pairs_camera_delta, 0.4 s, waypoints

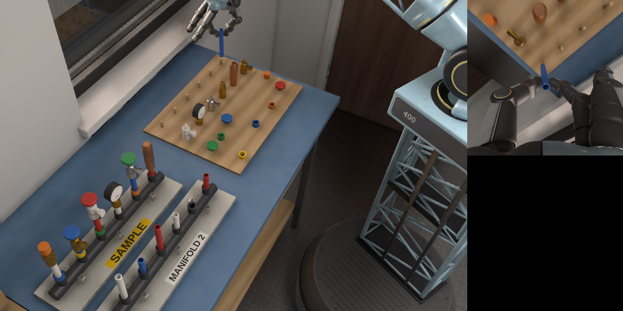R -43 -437 1703, -7 67 74, -96 15 -23, 8, tips 0 -16 175, 30 103 173, 0 15 177, -30 106 171. Base. Camera 1154, 2 -66 -75

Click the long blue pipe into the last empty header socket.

position x=-1 y=-6 z=-26 grip=-8 thumb thumb_x=+0 thumb_y=+27 thumb_z=-14 index index_x=+0 index_y=+5 index_z=-2 middle middle_x=+0 middle_y=-42 middle_z=-26 ring ring_x=+0 ring_y=-5 ring_z=+2 | base forward=+0 left=+0 turn_left=+0.0
